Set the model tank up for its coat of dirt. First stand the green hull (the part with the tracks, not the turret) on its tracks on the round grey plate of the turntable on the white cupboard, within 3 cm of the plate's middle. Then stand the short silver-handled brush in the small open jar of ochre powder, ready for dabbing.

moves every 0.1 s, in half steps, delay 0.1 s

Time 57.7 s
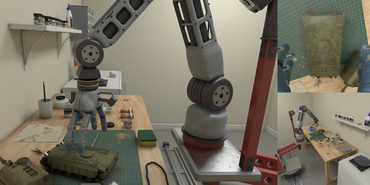C514 R463574401500600500472500404126t518426647i518574647m482574647r482426647e529447429

R467556509
R483560505
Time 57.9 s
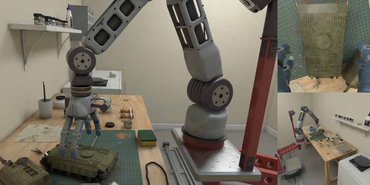C514 R459580402500600500471500404126t518426647i518574647m482574647r482426647e523450428

R494558502
R500552500
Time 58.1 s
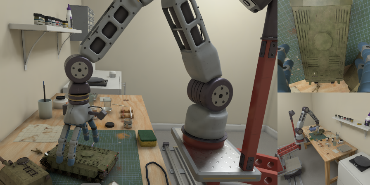C514 R458587402500600500471500404126t518426647i518574647m482574647r482426647e518453426

R502538499
R500526500
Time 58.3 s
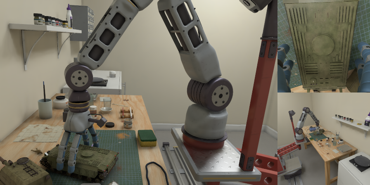C514 R458592402500600500471500404126t518426647i518574647m482574647r482426647e513456424

R500514500
hold
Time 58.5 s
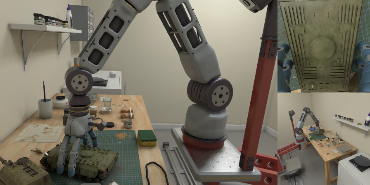C514 R457594402500600500471500404126t518426647i518574647m482574647r482426647e512457424

hold
Rt500502500i500498500m500498500r500502500
Rt500505500i500495500m500495500r500505500
hold
Rt500504500i500496500m500496500r500504500
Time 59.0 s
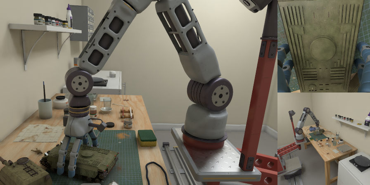C514 R458594402500600500471500404124t518430647i518570647m482570647r482430647e512457424

Rt500503500i500496500m500496500r500504500
Rt500503500i500496500m500496500r500504500
Rt500503500i500496500m500496500r500504500
Rt500503500i500496500m500496500r500504500
Rt500503500i500496500m500496500r500504500
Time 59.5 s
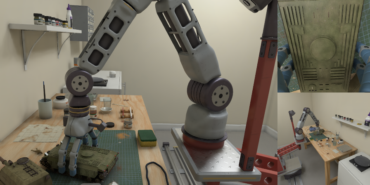C514 R458594402500600500471500404113t518435647i518564647m482564647r482436647e512457424

Rt500503500i500496500m500496500r500504500
Rt500503500i500501500m500501500r500499500
Ri500496501m500495501r500505501
Rt500509502i500484502m500484502r500517502
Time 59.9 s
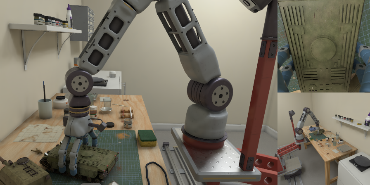C514 R458594402500600500471500404109t518438647i518562647m482563647r482437647e512457424

Rt500516502i500472501m500472501r500528501
Rt500519502i500470501m500470501r500529501
Rr500529501
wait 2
R500490500
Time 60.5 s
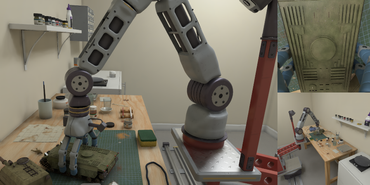C514 R458594402500600500471500404105t518439647i518560647m482560647r482439647e512457424

R500478500
R500452500
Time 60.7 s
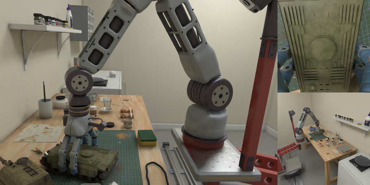C514 R458593402500600500471500404105t518439647i518560647m482560647r482439647e512457424

R500428500
R509410502
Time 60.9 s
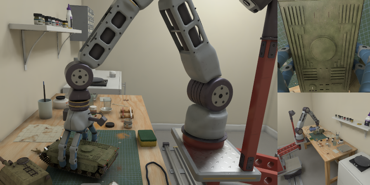C514 R458587402500600500471500404105t518439647i518560647m482560647r482439647e515455425

R521406502
R544414502
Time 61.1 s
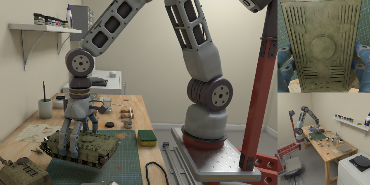C514 R460575402500600499471499404105t518439647i518560647m482560647r482439647e525449429

R566426504
R578436505
